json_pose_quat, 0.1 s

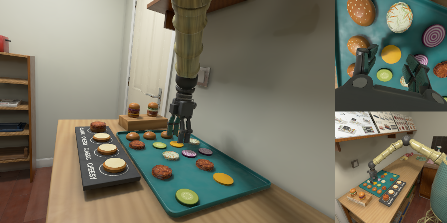R 846 9 45, 0 0 -100, -6 -100 0, 73. Base. Camera 415 -539 285, 54 81 -21, 84 -53 14
{"arm": {"position": [0.846, 0.009, 0.045], "rotation": [0.001, 1.000, -0.029, 0.000], "gripper": 0.073}, "base": [0.000, 0.000, 0.000]}

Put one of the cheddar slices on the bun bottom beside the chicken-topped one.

{"arm": {"position": [0.846, 0.009, 0.028], "rotation": [0.001, 1.000, -0.029, 0.001]}}
